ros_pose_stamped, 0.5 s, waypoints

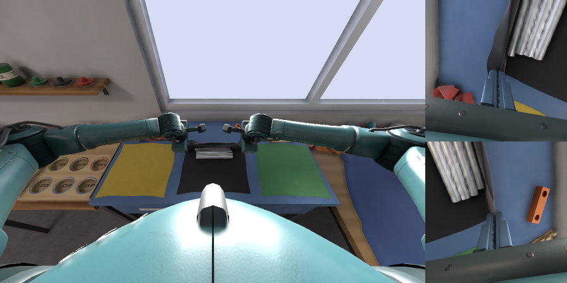R 501 -124 859, 47 5 -88, 88 0 47, 3. L 504 112 858, 46 -5 -89, -89 1 -46, 1. Base. Head 0 49. Camera 107 0 1319, 66 0 -75, 0 -100 0
right_pose: {position: {x: 0.5012, y: -0.1238, z: 0.8593}, orientation: {x: 0.682, y: 0.690, z: 0.186, w: 0.154}}
right_gripper: {position: 0.0025}
left_pose: {position: {x: 0.5037, y: 0.1119, z: 0.8580}, orientation: {x: -0.681, y: 0.693, z: -0.184, w: 0.151}}
left_gripper: {position: 0.0015}
base: {forward: 0.0000, left: 0.0000, turn_left: 0.000}
head: {pan: 0.002, tilt: 0.851}

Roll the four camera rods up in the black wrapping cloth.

right_gripper: {position: 0.0042}
left_pose: {position: {x: 0.5037, y: 0.1120, z: 0.8580}, orientation: {x: -0.681, y: 0.693, z: -0.184, w: 0.151}}
left_gripper: {position: 0.0025}
base: {forward: -0.0002, left: 0.0000, turn_left: 0.000}
